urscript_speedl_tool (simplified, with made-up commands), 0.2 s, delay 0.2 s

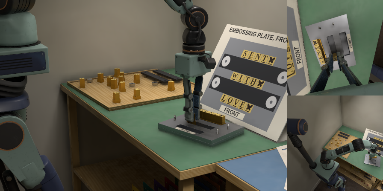R 137 450 1333, 0 100 0, -72 0 -69, 15. Base. Camera 498, 0 28 96, 100 2 0

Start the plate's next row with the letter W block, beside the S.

speedl(in_tool([0.000, 0.000, 0.000, 0.00, 0.00, 0.00]), a=5)
rq_move(199)
set_base([0.000, 0.000, 0.00])
